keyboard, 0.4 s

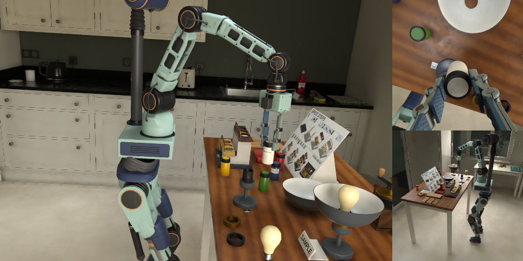R 285 376 1155, 1 100 -1, 59 -1 -80, 38. Base. Camera 624, 2 29 96, 100 -6 0

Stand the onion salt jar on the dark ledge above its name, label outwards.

> a8 r11 w114 e18 x9
